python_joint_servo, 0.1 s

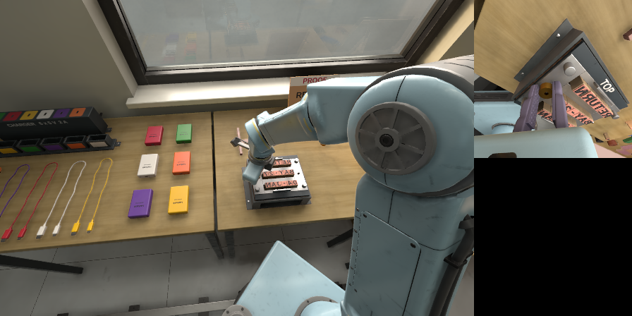R joints -52 26 8 116 -18 43 132, 290 378 84, 1 0 -100, 98 21 1, 21. Torso joints 502. Base. Camera -4 229 628, 45 35 -82, 62 -78 0
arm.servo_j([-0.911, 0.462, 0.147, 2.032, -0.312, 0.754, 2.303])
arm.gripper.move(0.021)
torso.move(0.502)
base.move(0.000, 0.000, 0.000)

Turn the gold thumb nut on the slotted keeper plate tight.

arm.servo_j([-0.947, 0.456, 0.088, 2.037, -0.255, 0.745, 2.474])
arm.gripper.move(0.016)
